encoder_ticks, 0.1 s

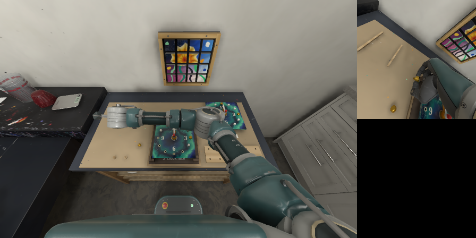R joints 65 -6 -87 87 28 -97 93, 483 219 921, 0 1 -100, 100 -9 0, 5, tips 18 33 106, 18 60 108, 6 45 63, -10 43 56, -22 42 51. Torso joints 741. Base. Head 0 54. Camera 127 0 1453, 59 0 -81, 0 -100 0
2788,1978,1064,3037,2364,944,3102,5,18,33,106,18,60,108,6,45,63,-10,43,56,-22,42,51,741,0,0,2048,2047,2661

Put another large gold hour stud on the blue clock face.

2789,1977,1066,3038,2365,941,3100,0,18,38,103,19,52,104,6,45,63,-11,43,56,-21,41,51,741,0,0,2048,2048,2662
